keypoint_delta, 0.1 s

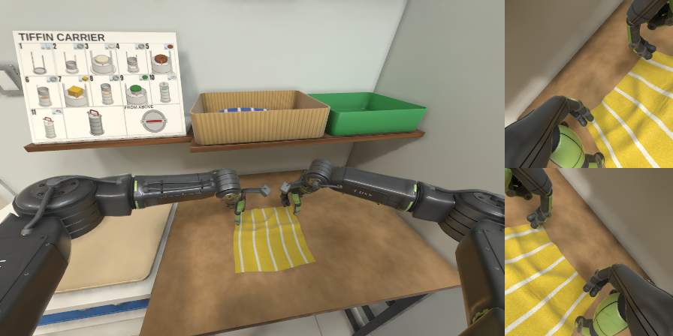R 146 487 439, 7 99 -13, -39 15 91, 39, tips 15 20 124, 23 75 125, 7 74 125, -10 40 66, -21 39 60. L -48 489 408, -2 99 -14, -7 -14 -99, 52, tips 15 -14 124, 24 -81 125, 6 -80 125, -10 -40 66, -22 -39 59. Base. Head -9 34. Camera 1318, 0 57 82, 100 0 0

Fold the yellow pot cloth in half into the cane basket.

R503500477495503504494499515t500500500i500500500m500500500r500500500l501500500 L501500479500504503500500512t500501500i500500500m500501500r500500500l501500500 B500500500
